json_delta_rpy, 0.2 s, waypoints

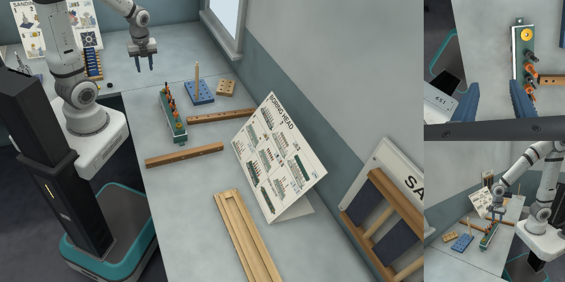R 351 -91 264, 0 0 -100, 68 -73 0, 40. Base. Camera -569 -759 1019, 64 24 -73, 39 -92 4

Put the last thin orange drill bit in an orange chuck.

{"done": true}
